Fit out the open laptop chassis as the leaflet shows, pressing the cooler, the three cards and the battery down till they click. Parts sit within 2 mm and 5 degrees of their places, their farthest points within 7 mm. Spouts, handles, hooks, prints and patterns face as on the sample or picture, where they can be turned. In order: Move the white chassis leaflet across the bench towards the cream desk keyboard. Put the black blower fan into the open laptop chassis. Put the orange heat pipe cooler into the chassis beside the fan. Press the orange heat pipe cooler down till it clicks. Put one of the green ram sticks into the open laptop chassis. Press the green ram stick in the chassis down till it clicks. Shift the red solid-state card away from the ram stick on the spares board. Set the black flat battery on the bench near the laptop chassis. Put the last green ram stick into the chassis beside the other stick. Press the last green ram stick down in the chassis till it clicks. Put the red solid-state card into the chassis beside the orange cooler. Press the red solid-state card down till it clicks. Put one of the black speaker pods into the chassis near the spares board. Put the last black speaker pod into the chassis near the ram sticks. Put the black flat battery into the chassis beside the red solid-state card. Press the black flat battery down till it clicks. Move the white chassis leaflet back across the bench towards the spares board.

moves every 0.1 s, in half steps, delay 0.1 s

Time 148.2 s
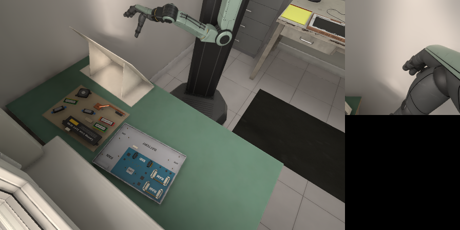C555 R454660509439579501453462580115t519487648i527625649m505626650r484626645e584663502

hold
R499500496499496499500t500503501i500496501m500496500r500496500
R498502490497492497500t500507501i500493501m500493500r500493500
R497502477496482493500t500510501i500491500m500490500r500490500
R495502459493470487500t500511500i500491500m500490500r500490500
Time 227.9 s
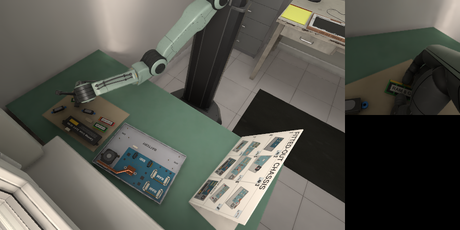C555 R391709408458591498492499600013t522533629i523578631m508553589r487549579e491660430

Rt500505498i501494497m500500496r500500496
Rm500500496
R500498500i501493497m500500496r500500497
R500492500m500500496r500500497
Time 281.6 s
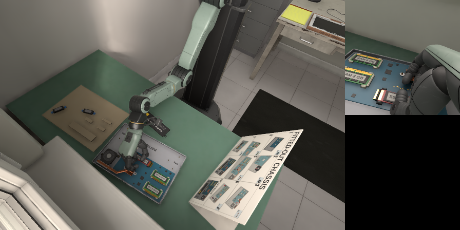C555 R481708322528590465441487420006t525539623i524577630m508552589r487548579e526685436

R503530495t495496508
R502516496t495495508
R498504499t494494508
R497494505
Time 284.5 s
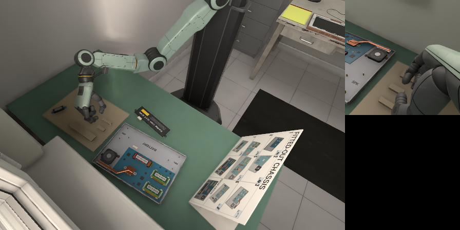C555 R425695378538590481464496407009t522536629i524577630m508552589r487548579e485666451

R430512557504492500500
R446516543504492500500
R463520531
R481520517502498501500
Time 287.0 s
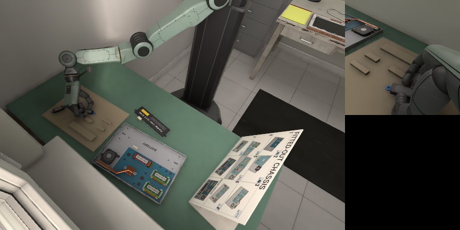C555 R410708388540591486470499405005t522538629i524574631m508552589r487548579e474653453

Rt500498499i500498499
Rt501501498i501497498m500500499r500501499
Rt501504497i501496497m500500496r500500497
Rt501506497i501495497r500500496
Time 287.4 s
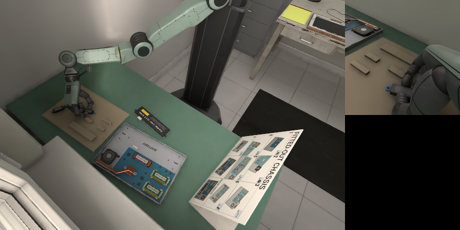C555 R410708388540591486470499405006t522537629i524572631m508552589r487549579e474653453

R500496500t501507498i501494498m500500496
R500490500m500500496r500500497
R500482500m500500496r500500497
R500476500t500506497i501494497m500500496r500500497
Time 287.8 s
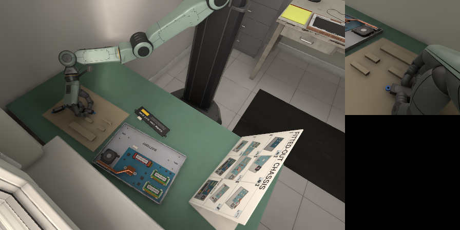C555 R410706388540591486470499405005t523538629i524572631m508553583r487548574e474653453

R500476500m500500496r500501497
R500480500
R500488500500498500500m500500497r500501497
R500494500
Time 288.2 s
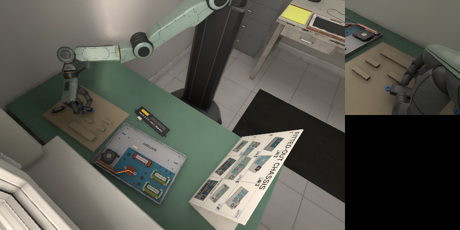C555 R410702388540591486470499404005t522538629i524572631m508553578r487549571e474653453

R500498500500500500500m500501498r500501498
hold
Rm500501499r500502499
R503498499500504500500
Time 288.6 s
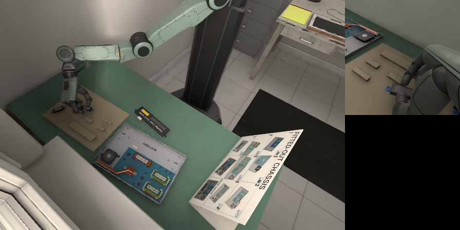C555 R410701388540591487471499404006t522538629i524572631m508554576r487551568e474653453

R504492497500508500500
R510488494500516500500
R520488490500524500500
R526490488500526500500
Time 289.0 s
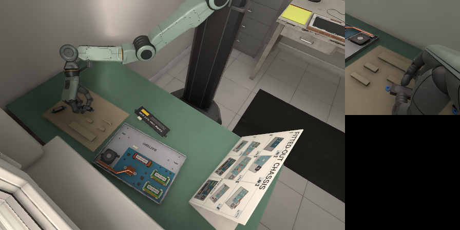C555 R413699386538591482459499409006t522538629i524572631m508554576r487552568e480661454

R530490483500530500500
R536494480500534500500
R539496479500536500500
R543496476500540500500
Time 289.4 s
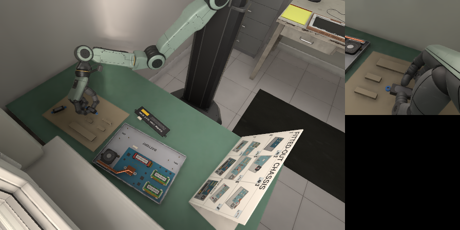C555 R420697382531591473437499422006t522538629i524572631m508554576r487552568e493675454

R551498473499546502500
R557498470499550502500
R560500467500554500500
R561500465500556500500
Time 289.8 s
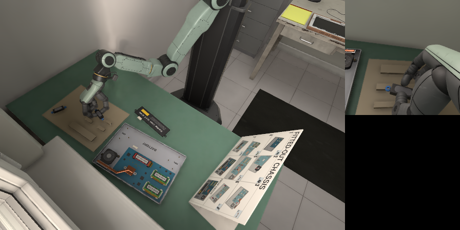C555 R431697375518591463412498452006t522538629i524572631m508554576r487552568e511686454

R561502465500556500500
R562504463500558500500
R562506463499558502500
R561510465502556501500
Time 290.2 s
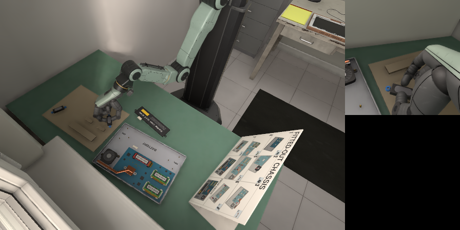C555 R444697367499591458400496495006t522538629i524572631m508554576r487552568e527692450

R559512466502558501500
R551516467502558501500
R545522471502556501500
R530524479501548498500
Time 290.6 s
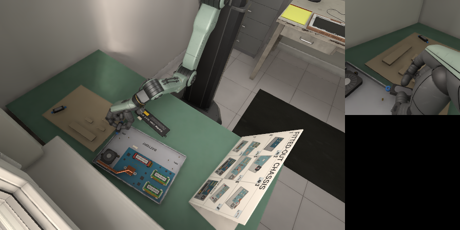C555 R455701361480590462408495538006t522538629i524572631m508554576r487552568e534690442

R517522488501536498500
R507514495503522499500
R503508499503512499500
hold
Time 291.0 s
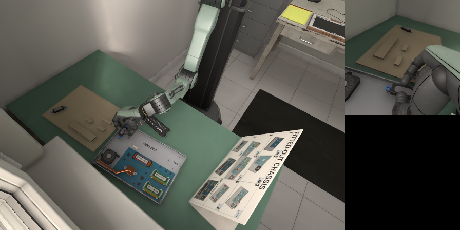C555 R457704359473591468417495556006t522538629i524572631m508554576r487552568e535688436

hold
hold
R500504500496500498500
R498506499495500497500
R497508501496498498500
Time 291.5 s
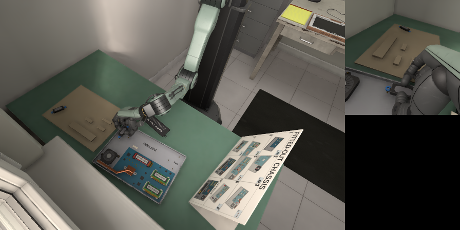C555 R457705359474591466417497556006t522538629i524572631m508554576r487552568e534688436

R499510502496498498500
R500512500
R500512500
R500508500
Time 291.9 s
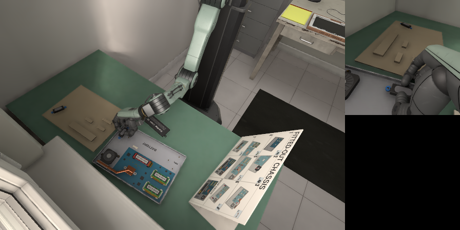C555 R457707359475590464417499555006t522538629i524572631m508554576r487552568e535689438

R500506500
hold
hold
hold
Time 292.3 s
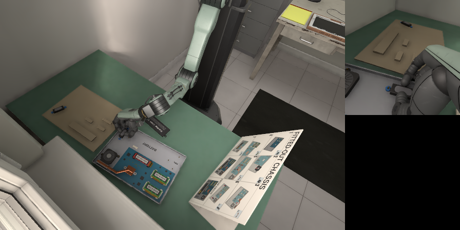C555 R457708359475590464417499555006t522538629i524572631m508554576r487552568e535689438

Rt501503499i501497498
Rt500500501i500499500
Rt500499500i500501500
hold
Rt500498500i500502500
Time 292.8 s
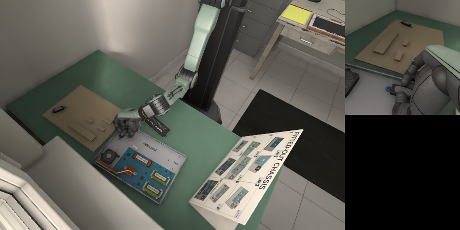C555 R457708359475590464417499555007t522537629i524572631m508554576r487552568e535689438

Rt500498500i499503500m500500501r500499501
Rt500499500i499503500
Rt500501500i499503500
R500496500t500501500
R500486500
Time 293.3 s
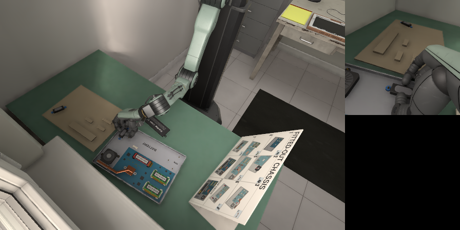C555 R457708359475590464417499555009t522536629i523576631m508554577r487551569e535689438

R504478500i500501500m500499504r500499503
R515474501m500499508r500499506
R522476500i500499500m500499509r500499507
R521484499m500500507r500499506
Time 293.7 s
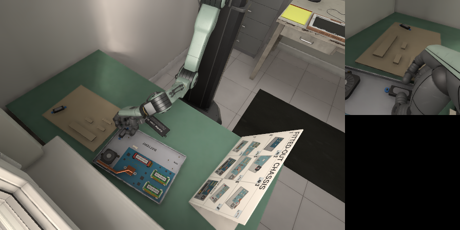C555 R460702359475590464417499555009t522536629i523577631m508553584r487550574e535689437

R512494499m500500505r500499505
R503498499
R500498500
Rr500500501
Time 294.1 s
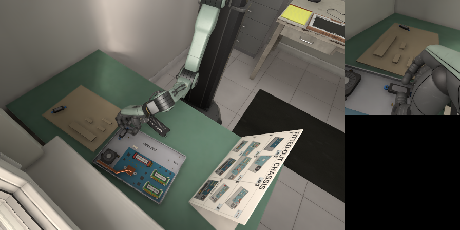C555 R461701359475590464417499555008t522536629i523576631m508552589r487549579e536689437

hold
R497498501500502500500t500499500i500501500
R495492502
R484484506500504500500
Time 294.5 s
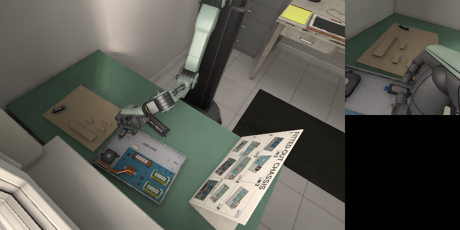C555 R461701359475590465417499556009t522536629i523576631m508552589r487549580e536688436

R465478512497506501500
R447480519497510501500
R429484523496512503500
R415488528496512503500
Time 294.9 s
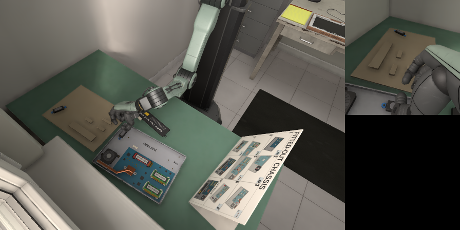C555 R452697363472589465421499561010t522536629i523577631m508553589r487549580e532687435

R409492532496514503500
R405494532498514504500
R405496532497514505500
R405498532496514505500
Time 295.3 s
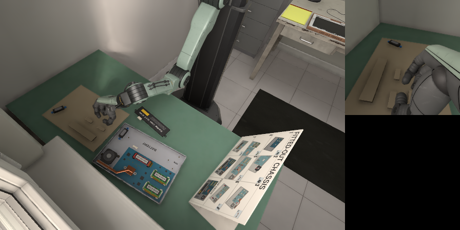C555 R428695370466588466428499570010t522536629i523577631m508553589r487549580e520682434

R405498532496514505500
R404498534497514505500
R405502532497514505500
R405504532496514505500
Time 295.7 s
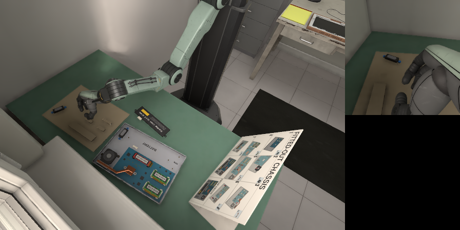C555 R406695378460586468436499577010t522536629i523577631m508553589r487549580e509676433

R405504532496514505500
R407508531498514504500
R414512527498514504500
R429514523497512505500
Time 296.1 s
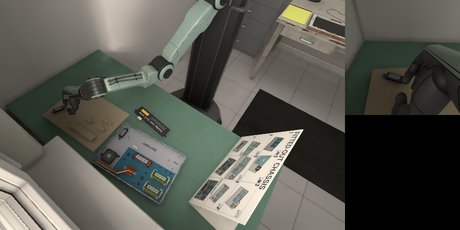C555 R388697384456585470444500583010t522536629i523577631m508553589r487549580e500669432

R447518519498510504500
R468520511498506504500
R485516504
R496510500
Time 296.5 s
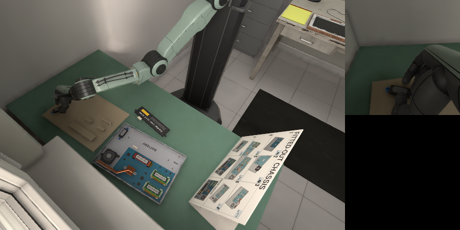C555 R377701388452583472449500586010t522536629i523577631m508553589r487549580e492661431

R498502499500502500500
hold
hold
R503500499
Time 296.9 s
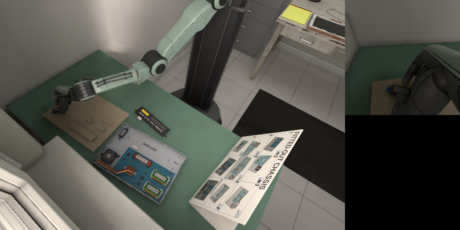C555 R376701388452583472450500586010t522536629i523577631m508553589r487549580e491661431

R500500500
R492502503
R487504505500498500500
R484508506
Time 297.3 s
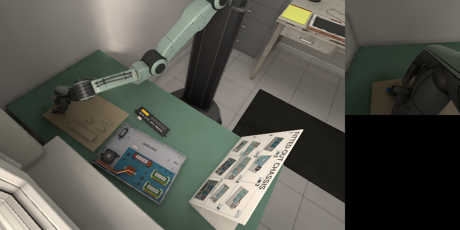C555 R375702388452583472449500586010t522536629i523577631m508553589r487549580e490660431

R486512506
R489516504
R495518502499500502500
R499516502
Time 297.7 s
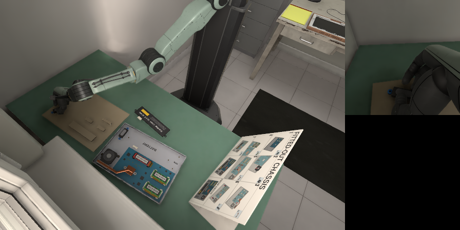C555 R372705389452583472449500586010t522536629i523577631m508553589r487549580e489658431

R500514500
R500510500
hold
hold
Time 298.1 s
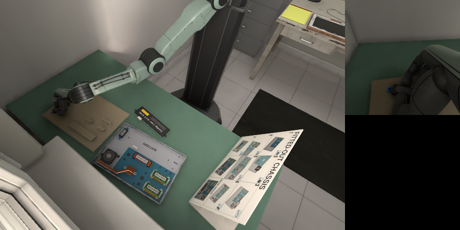C555 R372708389452583471449500586010t522536629i523577631m508553589r487549580e489658431

R501500498
hold
R500500500
Rt500504500i500496500
Rt500505500i500494500
Ri501494500
Rt500499500i500497499
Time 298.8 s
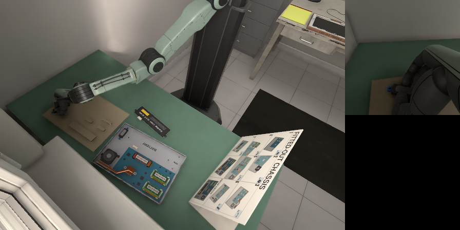C555 R372707389452583471449500586005t522539629i524573632m508553589r487549580e489658431

Rt501500499i501497498r500500499
Rt501503498i501496497m500500497r500500497
Rt501505497i501495497m500500496r500500496
Rm500500496r500500496
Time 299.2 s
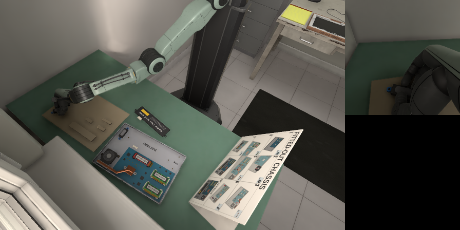C555 R372708389452583471449500586006t523537629i524572631m508553587r487549578e489658431

R500496500t500507497i501494497m500500496r500500497
R500490500i501494498m500500496r500500497
R500482500m500500496r500500497
R500476500m500500496r500501497
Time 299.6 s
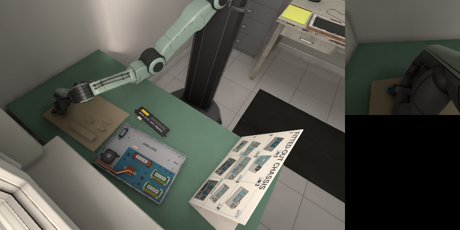C555 R372706389452583471449500586006t522538629i524572631m508553582r487549573e489658431

R500476500m500500496r500501497
R500480500
R500488500m500501497r500501497
R500494500
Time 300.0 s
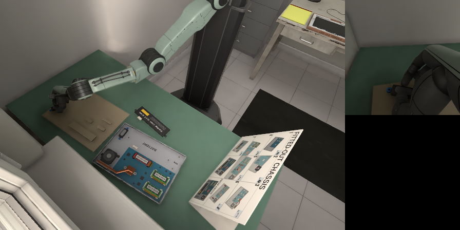C555 R372702389452583471449500586005t522538629i524572631m508553577r487550570e489658431

hold
Rr500501499
hold
R503496499
R505488498
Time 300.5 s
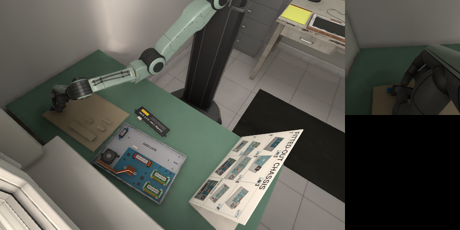C555 R373701389452583471449500586006t522538629i524572631m508554576r487551567e489658431

R517480493500498500500
R534474485500496500500
R552474476500494500500
R571476468500494500500
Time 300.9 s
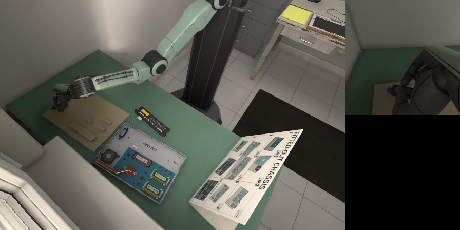C555 R380696386452583470446500584006t522538629i524572631m508554576r487551567e494664431

R585480461500492500500
R594486457501492498500
R599490457501492498500
R599494457500492500500
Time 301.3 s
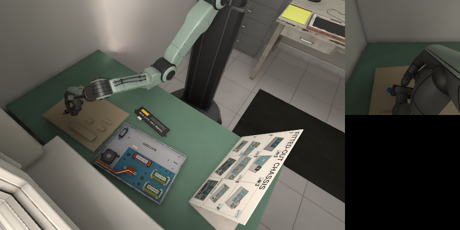C555 R400692377454583467441500581006t522538629i524572631m508554576r487551567e506673430

R599496457498492499500
R597496456499492497500
R600496455501492498500
R600498455501492498500
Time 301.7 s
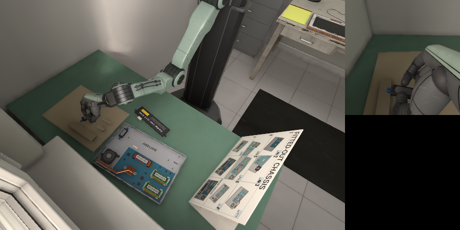C555 R423691367457583464437500577006t522538629i524572631m508554576r487551567e518679429

R600500455500492500500
R599500457500492500500
R600502455499492497500
R600502455499492497500
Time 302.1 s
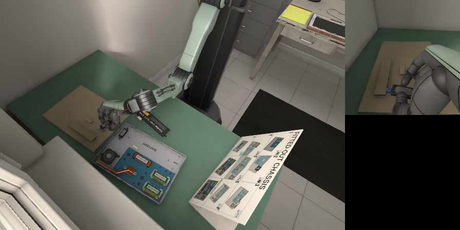C555 R445691357459583461432501573006t522538629i524572631m508554576r487551567e528682428

R598502454501492498500
R600504455501492498500
R599504457498492499500
R599504457498492499500
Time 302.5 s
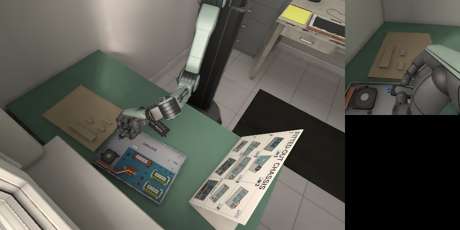C555 R467691347462583459428501569006t522538629i524572631m508554576r487551567e538683426

R599504457501492498500
R597506456501492498500
R597508456499490497500
R599512457499490497500
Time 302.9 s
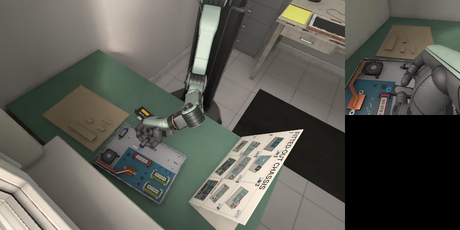C555 R487692338464583457424501565006t522538629i524572631m508554576r487551567e545683423

R596514457500492500500
R591518459500492500500
R582524464499492497500
R570530469499492497500
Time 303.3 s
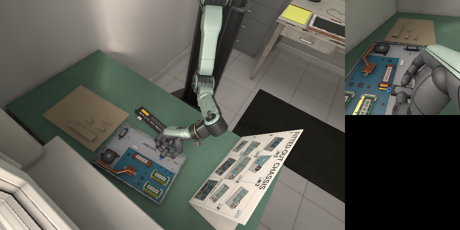C555 R510697328468583454420502560006t522538629i524572631m508554576r487551567e556681420

R551532478501492498500
R531528486501494498500
R514522494499496497500
R505514498
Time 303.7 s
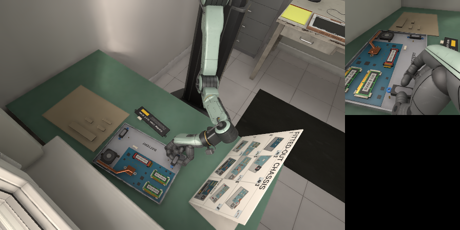C555 R518703324470583453418502557006t522538629i524572631m508554576r487551567e559680420

R502506501500498500500
Rt502506498i501494497
R500500500
hold
